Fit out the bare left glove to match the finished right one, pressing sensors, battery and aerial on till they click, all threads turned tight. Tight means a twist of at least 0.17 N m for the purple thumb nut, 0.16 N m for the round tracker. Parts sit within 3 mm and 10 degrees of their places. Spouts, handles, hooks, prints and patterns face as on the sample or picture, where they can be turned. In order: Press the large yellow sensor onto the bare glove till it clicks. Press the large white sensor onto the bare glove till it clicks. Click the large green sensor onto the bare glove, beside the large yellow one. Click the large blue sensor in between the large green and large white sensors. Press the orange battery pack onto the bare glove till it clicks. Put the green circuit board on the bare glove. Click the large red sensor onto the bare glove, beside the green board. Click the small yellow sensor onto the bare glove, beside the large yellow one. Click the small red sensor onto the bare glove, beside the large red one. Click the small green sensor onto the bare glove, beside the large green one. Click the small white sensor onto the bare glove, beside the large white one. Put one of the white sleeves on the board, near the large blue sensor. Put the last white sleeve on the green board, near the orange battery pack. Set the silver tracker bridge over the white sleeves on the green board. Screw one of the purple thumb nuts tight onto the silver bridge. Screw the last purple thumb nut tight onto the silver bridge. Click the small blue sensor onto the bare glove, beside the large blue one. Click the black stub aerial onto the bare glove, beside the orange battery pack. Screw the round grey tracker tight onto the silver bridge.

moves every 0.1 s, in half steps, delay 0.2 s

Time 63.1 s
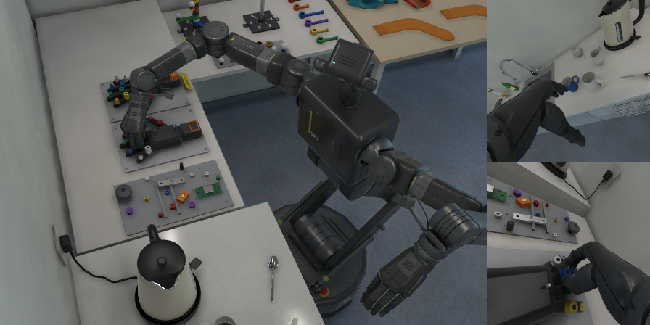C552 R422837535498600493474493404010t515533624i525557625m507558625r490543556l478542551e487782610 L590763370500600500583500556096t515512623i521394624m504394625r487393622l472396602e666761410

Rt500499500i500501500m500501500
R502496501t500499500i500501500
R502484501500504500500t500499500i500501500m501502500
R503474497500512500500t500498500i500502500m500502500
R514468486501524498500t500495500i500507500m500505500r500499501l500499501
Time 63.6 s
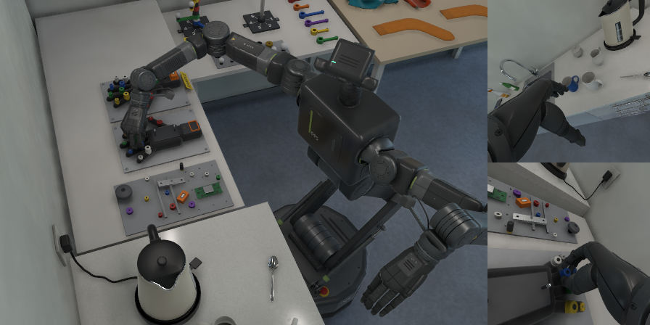C552 R423837535498600493474493404014t514531624i525559626m507560625r490543556l478542551e487781610 L590763370500600500583500556096t515512623i521394624m504394625r487393622l472396602e666761410

R526474471501534498500t501491500i499512500m500510500r500497503
R532484461501538498500t501494500r500498506l501498505
R533492457501540498500m499505500l501499504e503484503
R535496453501540498500r500500503e496478494
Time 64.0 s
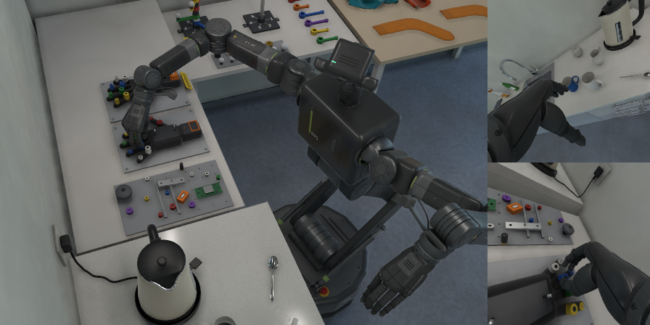C552 R426831532498600494458493410030t515524624i524569626m507568625r490540558l478541552e489779613 L590763370500600500583500556096t515512623i521394624m504394625r487393622l472396602e666761410

R535498453500540500500r500500502l501499503e495484490
R536500456501542498500r500500502e489488483
R536498456501542498500r500500502l500500502e484488475
R534498455501542498500r500500502l500500501e480484467
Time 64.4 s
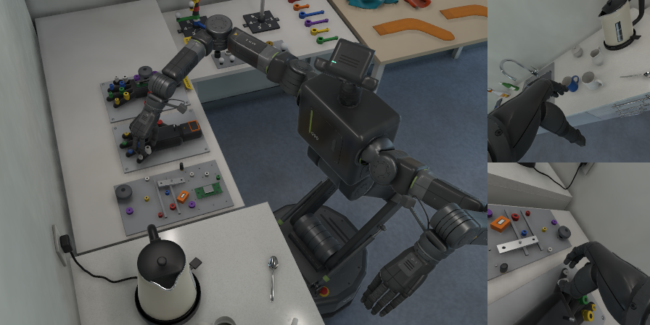C552 R433831523497600495435494424034t515522624i524572626m506571625r490540563l479539557e488776611 L590763370500600500583500556096t515512623i521394624m504394625r487393622l472396602e666761410

R534498455500542500500r500500502l500500501
R532498454500542500500l500500501
R534500455501540498500
R534500455501540498500
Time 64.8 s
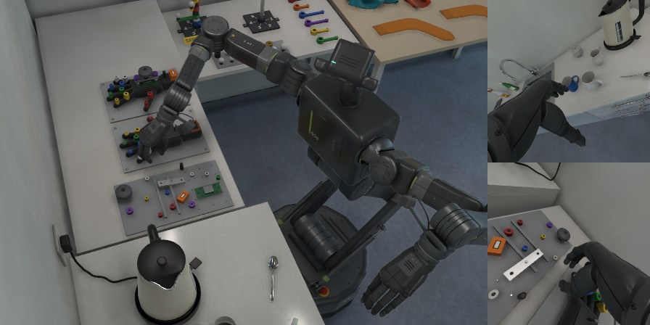C552 R440830514496600497417495445034t515522624i524572626m506571625r490540566l479539559e483773603 L590763370500600500583500556096t515512623i521394624m504394625r487393622l472396602e666761410

R533500457499542497500
R533498457499542497500
R535500458501540498500e477480419
R536500456502540501500
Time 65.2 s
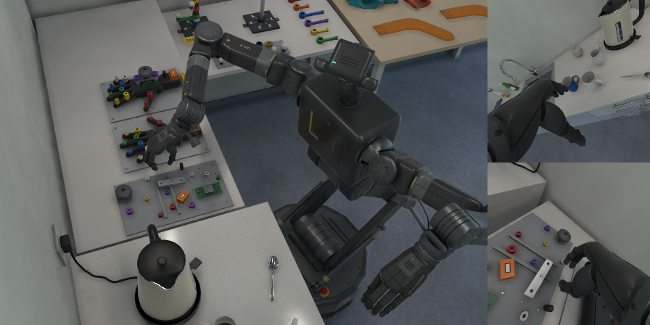C552 R446831505497600498405496470034t515522624i524572626m506571625r490540566l478539559e478771590 L590763370500600500583500556096t515512623i521394624m504394625r487393622l472396602e666761410

R533500457500540500500
R533504457501542498500
R533508457501540498500
R533512457501540498500
